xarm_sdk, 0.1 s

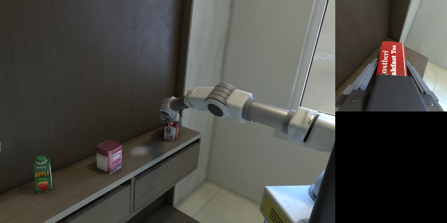R 762 309 50, 73 -22 -64, -29 -96 0, 76. Camera -419 518 543, 93 -14 -33, -13 -99 7
arm.set_servo_cartesian([762.2, 308.5, 50.2, 179.6, -49.9, -16.3])
arm.set_gripper_position(807)

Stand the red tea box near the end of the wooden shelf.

arm.set_servo_cartesian([770.8, 305.4, 43.2, 179.8, -50.0, -16.3])
